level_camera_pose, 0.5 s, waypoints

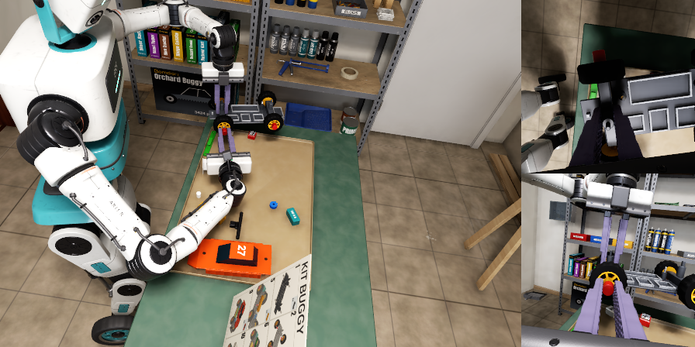R -45 756 899, -16 1 99, 99 0 16, 17. L -63 748 1014, 0 100 0, 99 0 16, 17. Base. Camera 901, 7 72 69, 100 -9 0
R489689475484501599599500516017 L484687503500600500599500516017 B500500500

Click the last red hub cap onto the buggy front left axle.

R488689475485501599599500515000 L484687503501600500599499516000
